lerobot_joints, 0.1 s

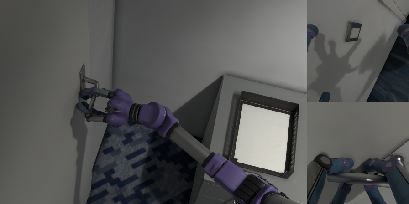R joints 29 22 62 -114 30 -149, 881 -430 955, 96 19 -22, 18 -98 -9, 22, tips 0 -25 179, 22 7 180, 0 17 179, -17 0 179. L joints 26 111 136 -118 92 -83, 475 418 1288, 57 21 -79, -9 -94 -32, 195, tips 0 110 179, 110 0 179, 0 -110 179, -110 0 179. Camera 263 372 2420, 23 -52 -82, -85 -52 9
{"right_j1.pos": 28.7, "right_j2.pos": 22.2, "right_j3.pos": 61.8, "right_j4.pos": -113.5, "right_j5.pos": 30.3, "right_j6.pos": -149.2, "right_grip.pos": 12, "right_thumb_x.pos": 0.0, "right_thumb_y.pos": -24.8, "right_thumb_z.pos": 179.2, "right_index_x.pos": 22.1, "right_index_y.pos": 7.4, "right_index_z.pos": 179.7, "right_middle_x.pos": -0.1, "right_middle_y.pos": 17.3, "right_middle_z.pos": 179.1, "right_ring_x.pos": -17.2, "right_ring_y.pos": 0.0, "right_ring_z.pos": 178.7, "left_j1.pos": 26.1, "left_j2.pos": 111.3, "left_j3.pos": 135.8, "left_j4.pos": -118.0, "left_j5.pos": 91.8, "left_j6.pos": -83.5, "left_grip.pos": 100, "left_thumb_x.pos": 0.0, "left_thumb_y.pos": 109.8, "left_thumb_z.pos": 178.8, "left_index_x.pos": 109.9, "left_index_y.pos": 0.0, "left_index_z.pos": 178.8, "left_middle_x.pos": 0.0, "left_middle_y.pos": -109.9, "left_middle_z.pos": 178.8, "left_ring_x.pos": -109.9, "left_ring_y.pos": 0.0, "left_ring_z.pos": 178.8}

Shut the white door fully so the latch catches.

{"right_j1.pos": 32.7, "right_j2.pos": 20.9, "right_j3.pos": 56.3, "right_j4.pos": -111.7, "right_j5.pos": 31.4, "right_j6.pos": -154.1, "right_grip.pos": 7, "right_thumb_x.pos": 0.0, "right_thumb_y.pos": -16.5, "right_thumb_z.pos": 180.2, "right_index_x.pos": 14.8, "right_index_y.pos": -2.9, "right_index_z.pos": 178.2, "right_middle_x.pos": -0.2, "right_middle_y.pos": 17.1, "right_middle_z.pos": 179.1, "right_ring_x.pos": -16.9, "right_ring_y.pos": 0.0, "right_ring_z.pos": 178.9, "left_j1.pos": 25.7, "left_j2.pos": 112.3, "left_j3.pos": 135.8, "left_j4.pos": -117.1, "left_j5.pos": 90.5, "left_j6.pos": -82.9, "left_grip.pos": 100, "left_thumb_x.pos": 0.0, "left_thumb_y.pos": 109.8, "left_thumb_z.pos": 178.8, "left_index_x.pos": 109.9, "left_index_y.pos": 0.0, "left_index_z.pos": 178.8, "left_middle_x.pos": 0.0, "left_middle_y.pos": -109.9, "left_middle_z.pos": 178.8, "left_ring_x.pos": -109.9, "left_ring_y.pos": 0.0, "left_ring_z.pos": 178.8}
